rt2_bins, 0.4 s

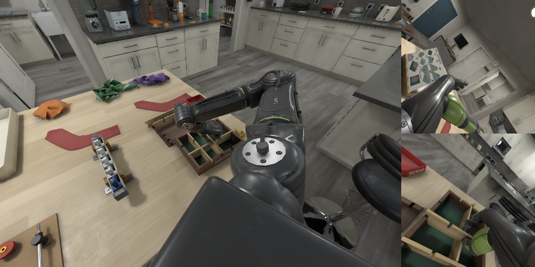R 271 -470 78, -5 -6 -100, -43 -90 7, 10, tips 14 34 124, 24 59 125, 6 59 125, -10 43 56, -22 42 51. L 506 139 530, 73 -67 8, -68 -74 2, 96, tips 15 12 123, 21 -106 124, 4 -106 125, -13 -107 122, -28 -104 102. Base. Head -57 46. Camera 66 -69 586, 37 -58 -72, -84 -54 0

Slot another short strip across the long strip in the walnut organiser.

0 128 129 131 128 128 128 212 128 128 128 128 129 128 128 128 128 128 127 132 128 127 132 128 128 128 128 128 128 0 128 128 128 128 128 128 128 128 128 128 128 128 128 128 128 128 128 128 128 128
